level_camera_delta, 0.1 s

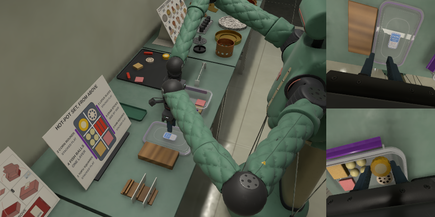R 57 988 1186, 0 100 0, -93 0 38, 48. L 34 902 884, 0 100 1, 39 -1 92, 31. Base. Camera 1863, 0 67 74, 100 0 0

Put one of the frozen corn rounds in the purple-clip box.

R501519499500500500494 L500500500 B500500500
